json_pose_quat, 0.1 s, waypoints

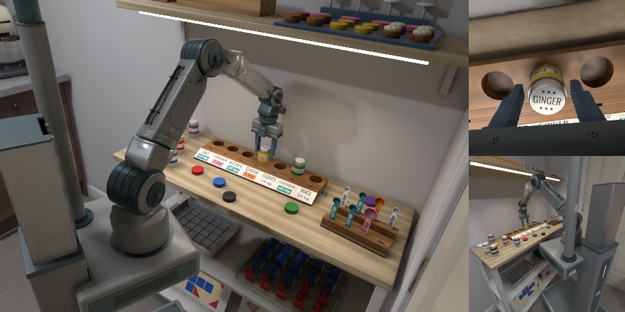R 612 177 914, 1 -1 -100, 35 -94 1, 56. Base. Camera -134 -684 1544, 50 71 -50, 84 -55 6
{"arm": {"position": [0.612, 0.177, 0.914], "rotation": [0.006, 0.984, 0.177, 0.002], "gripper": 0.056}, "base": [0.000, 0.000, 0.000]}

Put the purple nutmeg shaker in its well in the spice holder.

{"arm": {"position": [0.611, 0.178, 0.937], "rotation": [0.006, 0.985, 0.173, 0.003]}, "base": [0.001, 0.000, 0.001]}
